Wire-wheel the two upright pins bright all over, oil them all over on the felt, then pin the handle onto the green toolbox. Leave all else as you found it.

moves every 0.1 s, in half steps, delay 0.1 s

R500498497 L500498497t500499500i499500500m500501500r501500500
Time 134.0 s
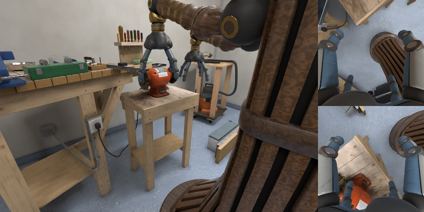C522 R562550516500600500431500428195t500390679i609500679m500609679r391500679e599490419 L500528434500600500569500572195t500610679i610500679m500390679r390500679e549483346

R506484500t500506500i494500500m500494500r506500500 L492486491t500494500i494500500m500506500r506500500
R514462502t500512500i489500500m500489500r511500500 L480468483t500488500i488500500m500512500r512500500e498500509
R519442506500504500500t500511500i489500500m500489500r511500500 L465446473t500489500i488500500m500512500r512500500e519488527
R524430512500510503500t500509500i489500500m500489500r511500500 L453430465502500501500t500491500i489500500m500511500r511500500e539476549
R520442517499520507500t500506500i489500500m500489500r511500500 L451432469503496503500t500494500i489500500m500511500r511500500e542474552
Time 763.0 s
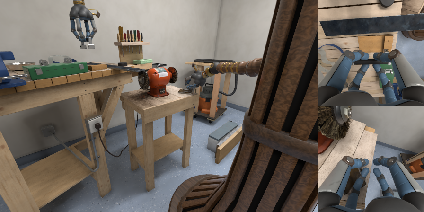C522 R564575556450558565586541530026t500477678i523500679m500522679r479499678e633511414 L388487505500600499600500504025t500523677i522500677m499478677r478499677e437423413

Rr497502502
Rr496502502
R500502497r496502502
R498504490r495502502
R496502483r495502502
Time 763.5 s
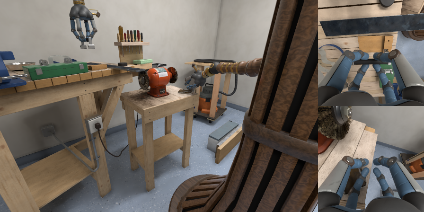C522 R564575555450558565586541530026t500477678i523500679m500522679r479499678e633511414 L388487505500600499600500504025t500523677i522500677m499478677r478499677e437423413

R494500479
R494500479r496502502
R496500480r496502502
R494500479
R494500479
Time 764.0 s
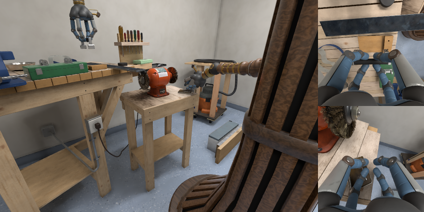C522 R562576550450558565586541530026t500477678i523500679m500522679r477500680e635510411 L388487505500600499600500504025t500523677i522500677m499478677r478499677e437423413

R496500480r497501501
R496500480
R494500482
R496498486
R499496492r497500501
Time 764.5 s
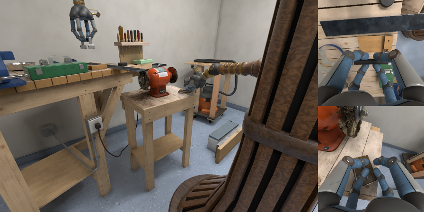C522 R560576546450558565586541530026t500477678i523500679m500522679r477501679e636509407 L388487505500600499600500504025t500523677i522500677m499478677r478499677e437423413

R504490495
R505482497
R504480498r501499499
R504484498r502499499
R504482498
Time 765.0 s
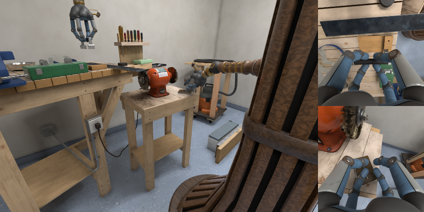C522 R561572545450558565586541530026t500477678i523500679m500522679r475501680e637509406 L388487505500600499600500504025t500523677i522500677m499478677r478499677e437423413

R504478498t500501500i498500500m500498500r503500499
R518464491t500502499i496500498m500497498r505500498
R534448484t500511495i483500491m500484491r517500491e524490481
R538450483t500502500i498500500m500499500r502500500
R530462486502498501500t500507496i489500494m500489494r511500494
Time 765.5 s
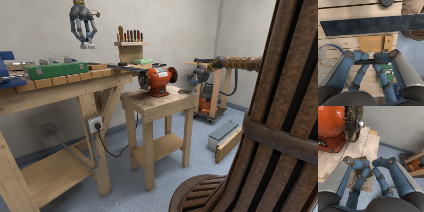C522 R566563542450558565586541530012t500483676i514500675m500514674r485500675e640508402 L387487505501600499600499504025t500523677i522500677m499478677r478499677e437423413

R519480493t500495504i507500505m500508505r493500505
Rt500502499i496500498m500497498r504500498
Rt500509495i486500492m500487492r513500492
Rt500498501i505500502m500504502r496500502
Rm500507505r492500505
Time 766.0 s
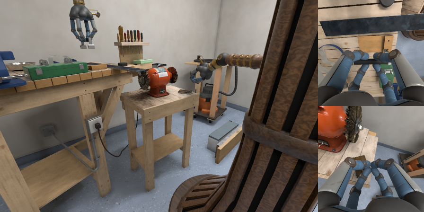C522 R569559541449557564586541531006t500486675i510499674m500512674r489500674e643506399 L387487505501600499600500504025t500523677i522500677m499478677r478499677e438423413

Rt500494504
hold
hold
hold
hold
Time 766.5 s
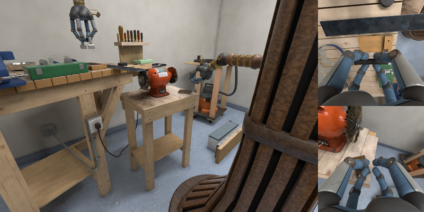C522 R569559541449557565586541531020t500480679i520500678m500519679r481500679e643506399 L388487505500600499600500504025t500523677i522500677m499478677r478499677e437423413

Lt499494497i493494497m507507496
hold
hold
Lt499494497
hold
